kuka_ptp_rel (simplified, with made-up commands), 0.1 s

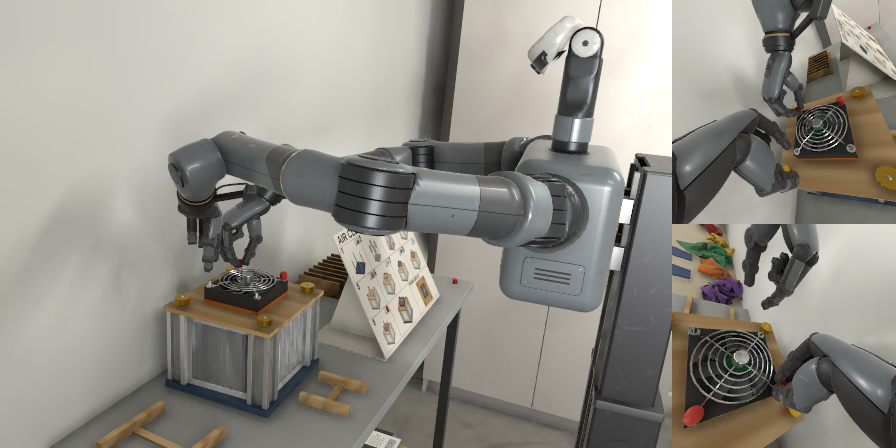R joints 77 33 -70 86 64 -56 31, 653 78 232, 0 -1 -100, 75 66 -1, 5, tips 17 35 123, 24 55 124, 6 58 124, -14 43 56. L joints 81 73 -75 90 119 -56 -34, 640 220 282, 0 0 -100, -47 88 0, 19, tips 17 -21 124, 26 -71 126, 6 -44 75, -13 -41 66. Torso joints 747. Base. Camera 61 1182 697, 32 -90 -29, -94 -35 6

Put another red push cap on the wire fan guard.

R: PTP_REL {A1 0.03, A2 -0.05, A3 -0.02, A4 -0.08, A5 0.03, A6 0.01, A7 -0.02}
R: GRIP(0.0)
L: PTP_REL {A1 -0.02, A2 -0.03, A3 0.01, A4 -0.07, A5 0.02, A6 -0.02, A7 -0.05}
L: GRIP(19.6)
